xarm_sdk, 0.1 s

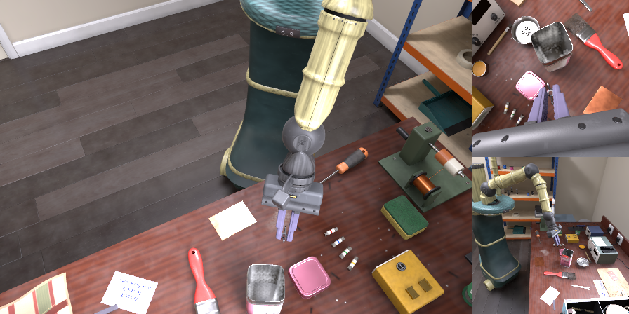R 649 158 140, 44 5 -90, 10 -100 -1, 12. Camera 1009 175 870, -57 -19 -80, -32 95 0
arm.set_servo_cartesian([648.7, 157.8, 140.4, -179.6, -26.2, 5.4])
arm.set_gripper_position(89)

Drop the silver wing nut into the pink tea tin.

arm.set_servo_cartesian([664.0, 158.3, 144.5, -179.9, -26.7, 7.6])
arm.set_gripper_position(0)
